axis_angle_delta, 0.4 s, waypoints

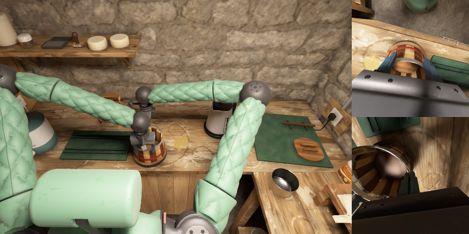R 683 -62 1075, 5 0 -100, 100 -6 5, 2. L 507 -52 1061, 3 0 -100, 5 100 1, 71. Base. Camera -91 -176 1873, 71 -4 -70, -5 -100 0

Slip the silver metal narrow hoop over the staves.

right position: -0.8 0.0 -0.2; rotation: 0.03 1.00 0.08 1.9; gripper: 1.7
left position: 1.0 -0.1 0.1; rotation: -0.19 -0.98 -0.11 1.2; gripper: 7.0
base: 0.0 0.0 0.0
